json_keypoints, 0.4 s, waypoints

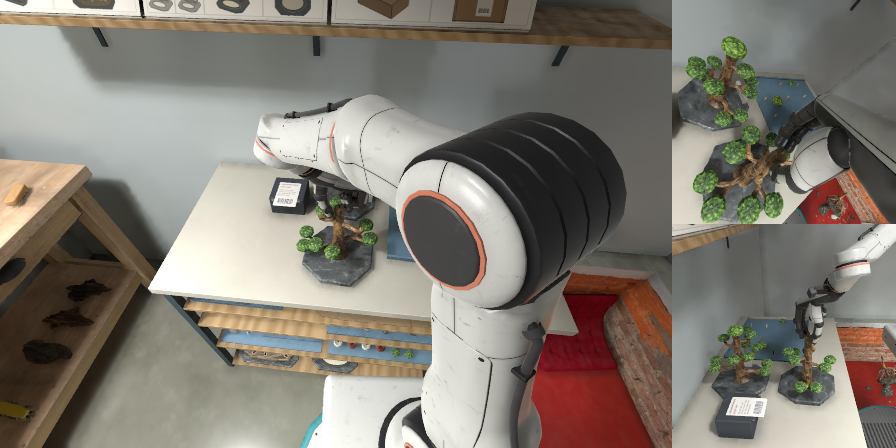R 558 169 224, -1 0 -100, 54 -84 0, 30, tips 21 41 177, 34 92 178, 9 92 178, -14 58 93, -30 57 83. Base. Camera 19 160 786, 65 2 -76, 3 -100 0
{"arm": {"points": [558.6, 168.5, 343.7, 544.3, 189.8, 223.8, 571.4, 147.4, 223.6], "thumb": [21.2, 40.6, 176.9], "index": [33.8, 92.2, 178.2], "middle": [9.0, 92.4, 177.8], "ring": [-14.4, 57.5, 93.1], "little": [-30.5, 56.7, 83.2]}, "base": [0.0, 0.0, 0.000]}

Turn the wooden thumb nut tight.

{"arm": {"points": [558.9, 169.5, 343.7, 548.0, 186.0, 223.7, 569.0, 152.5, 223.7], "thumb": [21.2, 46.9, 176.9], "index": [33.8, 86.2, 178.2], "middle": [9.0, 87.4, 177.8], "ring": [-14.4, 57.6, 93.2], "little": [-30.1, 55.7, 84.2]}}
